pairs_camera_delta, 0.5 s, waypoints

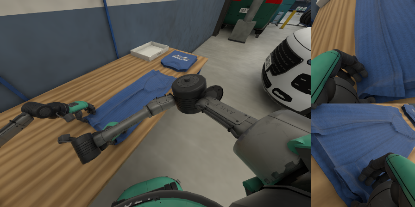R -193 161 503, -2 62 78, 15 -77 62, 37, tips 15 20 124, 21 73 126, 4 72 125, -12 72 122, -28 73 109. L -365 73 572, -1 63 78, -32 73 -60, 37, tips 15 -21 124, 22 -73 125, 4 -72 125, -12 -70 121, -28 -73 109. Base. Head -15 42. Camera 509, 3 -67 -74

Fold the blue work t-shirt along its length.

R: position x=+0 y=+2 z=+3 rotation rx=-0.5 ry=+0.0 rz=+0.0 grip=-3 thumb thumb_x=+0 thumb_y=+2 thumb_z=+0 index index_x=+0 index_y=-1 index_z=+0 middle middle_x=+0 middle_y=+0 middle_z=+0 ring ring_x=+0 ring_y=+1 ring_z=+0 little little_x=+0 little_y=+2 little_z=+0 | L: position x=+0 y=+2 z=+5 rotation rx=+0.0 ry=-0.1 rz=+0.1 grip=-2 thumb thumb_x=+0 thumb_y=-1 thumb_z=+0 index index_x=-1 index_y=+1 index_z=+0 middle middle_x=+0 middle_y=+0 middle_z=+0 ring ring_x=+0 ring_y=-2 ring_z=+0 little little_x=+0 little_y=+0 little_z=+0 | base forward=+0 left=+0 turn_left=+0.0
